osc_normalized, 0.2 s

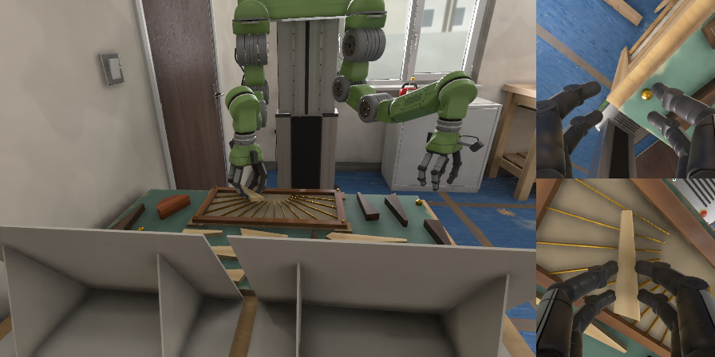R 493 -158 79, 0 -1 -100, -67 75 -1, 15, tips 18 -14 146, 18 17 146, -18 20 147, -18 -19 146. L 428 384 94, 0 0 -100, 63 -77 0, 53, tips 18 35 146, 18 -34 146, -18 -34 146, -18 34 147. Base. Camera 1269 20 472, -90 -14 -41, -13 99 -4

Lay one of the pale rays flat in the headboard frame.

[0.092, 0.318, -0.002, -0.003, 0.004, -0.210, 0.99, 0.000, 0.000, 0.000, 0.000, 0.000, 0.000, 0.000, 0.000, 0.000, 0.000, 0.000, 0.000, 0.000, 0.000, 0.000, 0.000, 0.000, 0.000, 0.16, 0.000, 0.000, 0.000, 0.000, 0.000, 0.000, 0.000, 0.000, 0.000, 0.000, 0.000, 0.000, 0.000, 0.000, 0.000]
